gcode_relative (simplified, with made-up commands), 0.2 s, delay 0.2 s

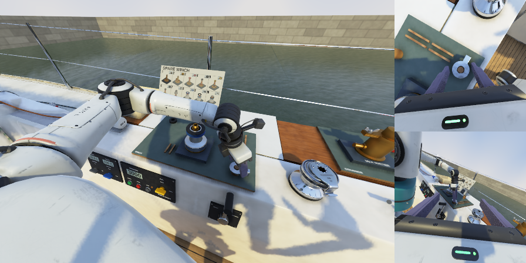R 258 -301 275, 49 87 -7, 86 -46 21, 128. L 484 79 59, 27 -21 -94, -61 -79 0, 70. Base. Head 33 40. Camera 141 46 493, 64 41 -65, 54 -84 0

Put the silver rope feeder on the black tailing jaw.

T2 G91 G1 X0.0 Y0.0 Z0.0 A0.0 B0.0 C0.0 S50.6
